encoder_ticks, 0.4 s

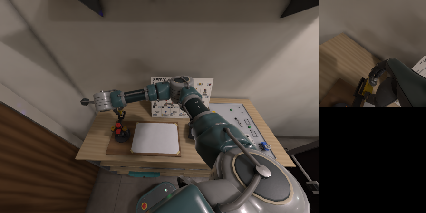R joints 76 23 -89 96 39 -94 104, 590 -21 180, 3 2 -100, 86 -51 2, 36, tips 14 22 124, 24 72 125, 6 73 125, -10 43 56, -22 42 51. Torso joints 777. Base. Head -29 50. Camera 122 -40 694, 56 -31 -77, -49 -87 0
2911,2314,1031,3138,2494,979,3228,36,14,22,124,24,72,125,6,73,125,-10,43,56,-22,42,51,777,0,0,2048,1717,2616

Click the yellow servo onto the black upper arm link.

2903,2308,1027,3128,2487,981,3232,21,17,39,120,23,64,123,6,67,124,-11,43,55,-21,41,51,777,0,0,2048,1718,2616
